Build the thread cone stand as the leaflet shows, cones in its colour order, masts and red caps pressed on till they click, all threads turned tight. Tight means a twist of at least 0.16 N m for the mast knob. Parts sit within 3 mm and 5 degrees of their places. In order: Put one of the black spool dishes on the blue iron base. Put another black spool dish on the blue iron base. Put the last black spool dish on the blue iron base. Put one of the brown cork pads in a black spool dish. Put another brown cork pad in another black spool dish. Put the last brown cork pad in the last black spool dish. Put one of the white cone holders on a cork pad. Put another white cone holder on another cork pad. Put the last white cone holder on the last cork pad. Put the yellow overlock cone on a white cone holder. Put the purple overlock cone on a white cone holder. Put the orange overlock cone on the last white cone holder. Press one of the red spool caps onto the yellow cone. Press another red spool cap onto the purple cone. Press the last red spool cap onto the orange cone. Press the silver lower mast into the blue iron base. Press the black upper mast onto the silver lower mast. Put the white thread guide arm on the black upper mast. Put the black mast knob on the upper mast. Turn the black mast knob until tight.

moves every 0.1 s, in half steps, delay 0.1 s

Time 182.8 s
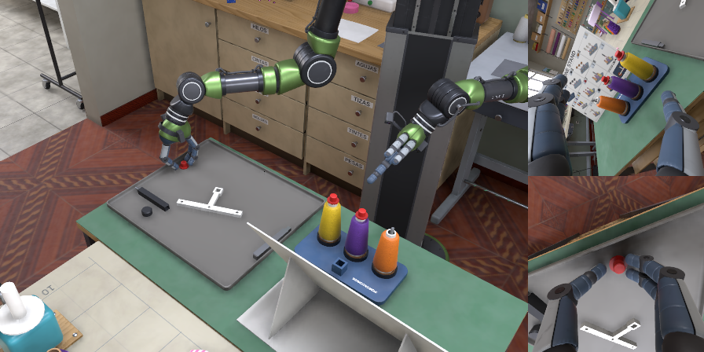C540 R437739555507600505581491558022t500480646i512519647m488519647e532674583 L568701501433529432486586549126t500575645i512426647m488426647e688668564

R502498502500496500500t500506500i500494500m500495500
Rt500506500i500494500m500495500
Rt500506500i500494500m500495500
Rt500502499i500498499m500498499
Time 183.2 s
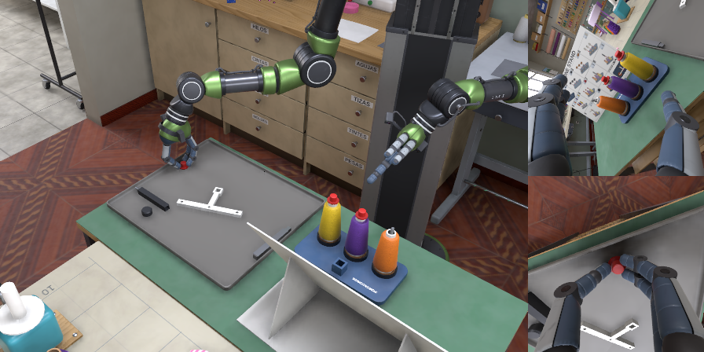C540 R438739555507600505580491559010t500486646i512513647m488514647e532674583 L568701501433529432486586549126t500575645i512426647m488426647e688668564

Rt500507497i500495498m500495498
R500486502t500511494i500491496m500491496
R502470500t500514494i500489496m500489496
R506446497t500512495
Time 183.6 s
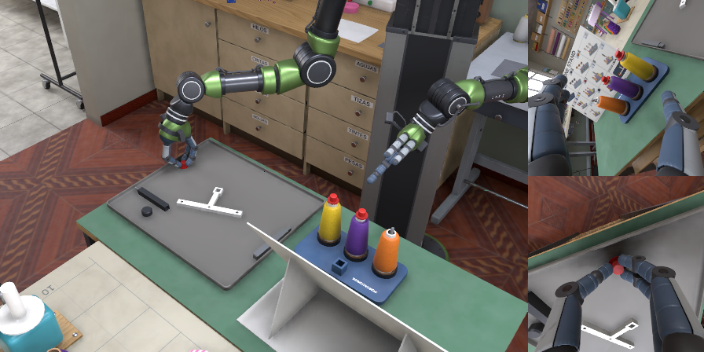C540 R437736555507600505580492559006t500489644i512511646m488512646e532674583 L568701501433529432486586549126t500575645i512426647m488426647e688668564

R515430490500496500500i500490496
R541426471500484500500
R571432450500470500500
R603442428500456498500
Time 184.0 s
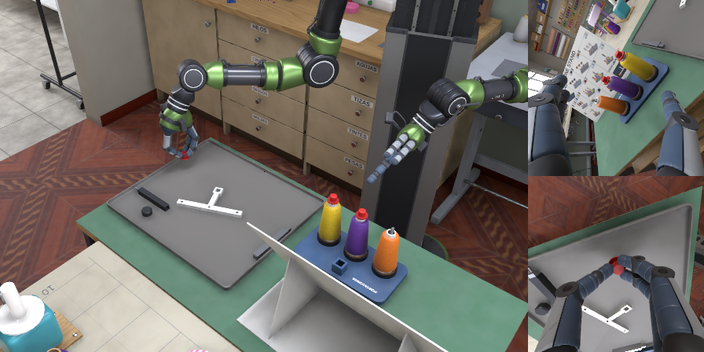C540 R444725550506600506574492567006t500489644i512511646m488512646e535675583 L568701501433529432486586549126t500575645i512426647m488426647e688668564

R623450414500446498500
R634454404500438498500
R638458402500434498500
R638458402500430498500
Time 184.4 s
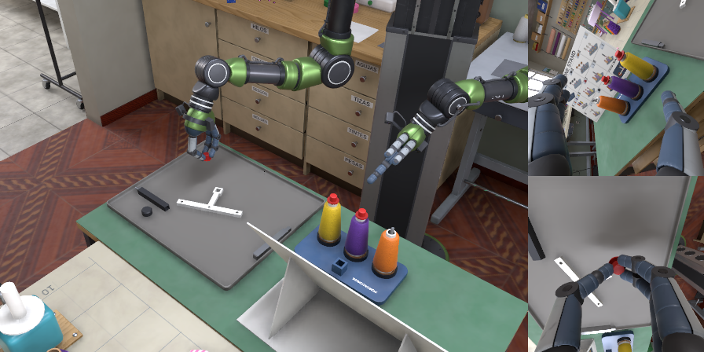C540 R465718535504600508547491588006t500489644i512511646m488512646e546676585 L569701501433528432486586549126t500575645i512426647m488426647e688668564

R638458402500428498500
R638458400500426498500
R640458400498424498500
R640460400498422498500
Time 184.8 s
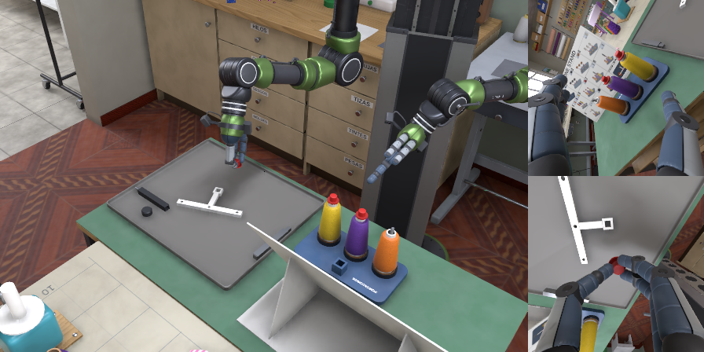C540 R485712520500600510513490599006t500489644i512511646m488512646e550676587 L569701501433529432486586549126t500575645i512426647m488426647e688668564

R640458402498420498500
R638458402500420498500
R638458400500420496500
R638458400500420496500
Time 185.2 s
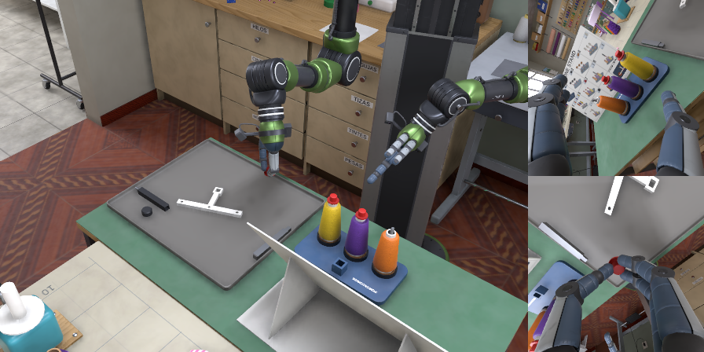C540 R507705504496599509469490594006t500489644i512511646m488512646e548676584 L569701501433529432486586549126t500575645i512426647m488426647e688668564

R638458400500420496500
R638458400500422498500
R638458402500424498500
R640456400498426498500
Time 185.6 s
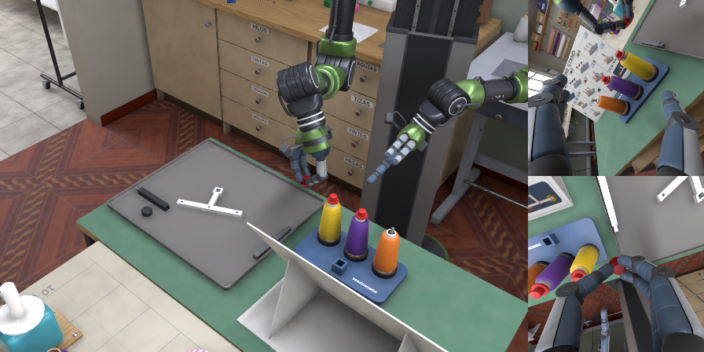C540 R531698485492599507428490568006t500489644i512511646m488512646e544675572 L569701501433529432486586549126t500575645i512426647m488426647e688668564

R640456402498428496500
R640456400500430496500
R638458402500434498500
R632466405500440498500
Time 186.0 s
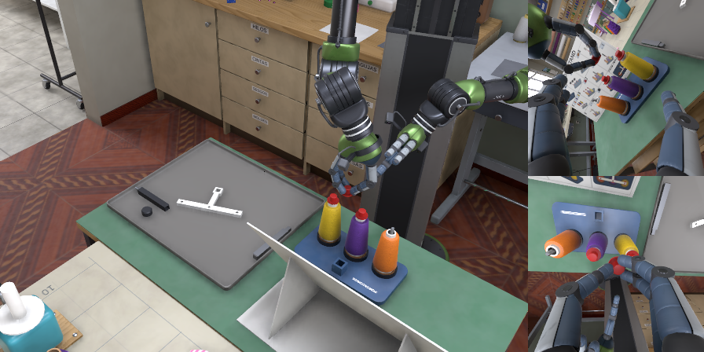C540 R551692471491600504409490539006t500489644i512511646m488512646e546670554 L569701501433529432486586549126t500575645i512426647m488426647e688668564

R623480414500446498500
R595516433500460498500t500510496i500489495
R564552457500472498500
R532568480
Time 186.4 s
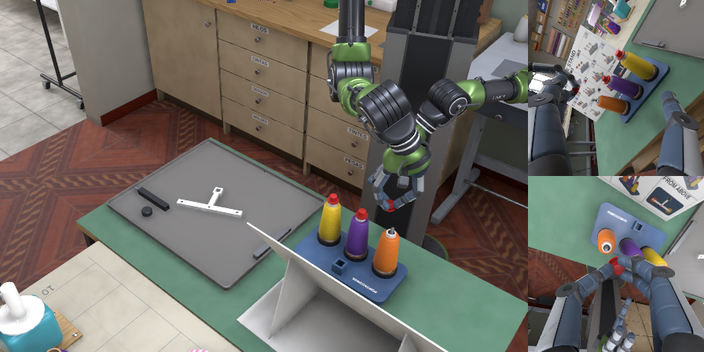C540 R568692458491600502402490514005t500489644i512510646m488512646e552664541 L569701501433528432486586549126t500575645i512426647m488426647e688668564

R511560495498494498500
R502536500
hold
hold
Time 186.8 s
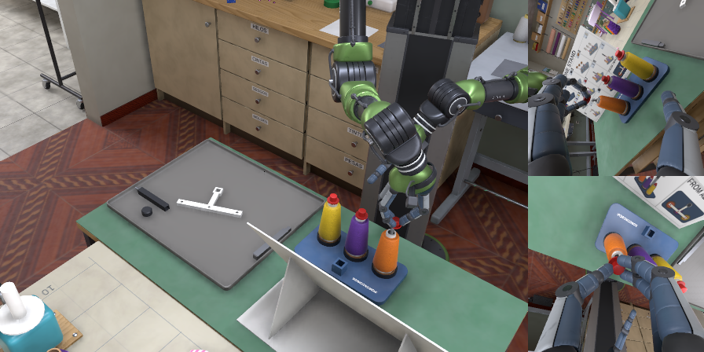C540 R570700457491600501401491512005t500489644i512510646m488512646e552664542 L569701501433528432486586549126t500575645i512426647m488426647e688668564

R500500502
hold
Ri500490496m500489495
hold
